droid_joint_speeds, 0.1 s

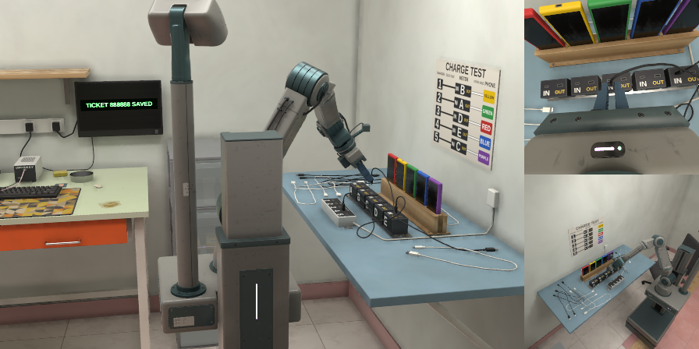R joints -89 -27 -126 109 -71 50 94, 361 -473 127, 0 -60 -80, -100 2 -1, 11. Torso joints 409. Base. Camera -1577 242 670, 95 -18 -25, -18 -98 0

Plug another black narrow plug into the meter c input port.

[-0.02, -0.32, 0.07, -0.08, -0.36, 0.18, 0.13, 1.00, -0.006, 0.000, 0.000, 0.00]
